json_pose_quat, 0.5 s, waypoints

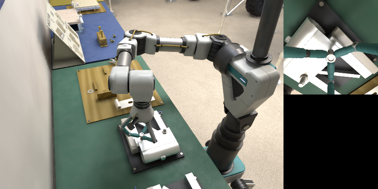R 519 46 57, 0 0 -100, 29 -96 0, 14, tips 0 -13 166, 12 6 167, -11 7 167. Base. Camera 658 509 730, -21 -72 -66, -96 28 0
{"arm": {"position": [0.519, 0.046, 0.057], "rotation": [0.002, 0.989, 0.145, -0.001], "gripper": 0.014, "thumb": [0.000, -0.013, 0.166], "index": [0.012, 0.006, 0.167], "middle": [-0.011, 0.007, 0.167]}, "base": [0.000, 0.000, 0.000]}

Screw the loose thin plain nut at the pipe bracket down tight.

{"arm": {"position": [0.518, 0.046, 0.057], "rotation": [0.001, 0.870, -0.493, 0.000], "gripper": 0.000, "thumb": [0.000, -0.007, 0.163], "index": [0.003, 0.002, 0.162], "middle": [-0.003, 0.002, 0.162]}}
